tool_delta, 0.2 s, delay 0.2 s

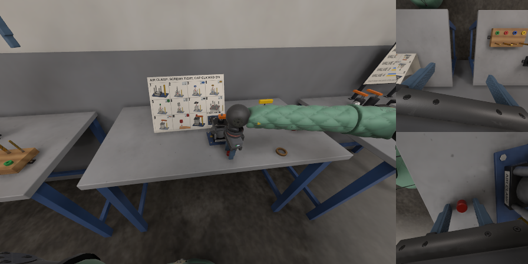R 150 484 417, 0 100 0, -13 0 99, 45. L -599 52 466, 0 100 0, -99 0 10, 110. Base. Camera 500, 0 65 76, 100 0 0

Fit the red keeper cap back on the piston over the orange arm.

R499500502500500500460 L500500500500500500500
